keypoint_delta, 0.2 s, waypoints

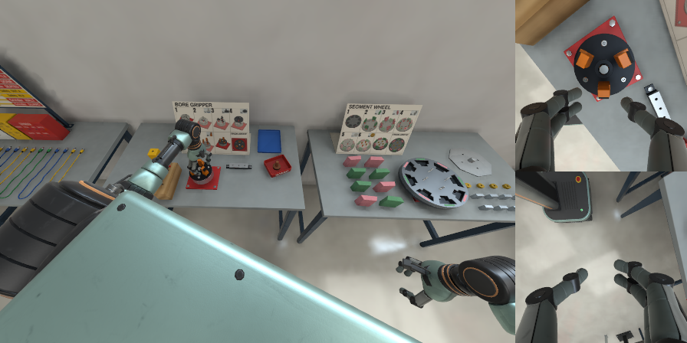R 439 608 13, 0 100 0, 43 0 90, 37, tips 0 -28 145, 12 26 147, -12 26 147. L -271 688 487, -3 100 -3, 58 4 81, 56, tips 0 37 145, 12 -35 147, -12 -36 147. Base. Camera 830, 0 83 56, 100 0 0

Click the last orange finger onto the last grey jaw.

R500500500502500504498500496t500501500i500499500m500500500 L505481485519500489482500511t500502500i500498500m500497500 B500500500
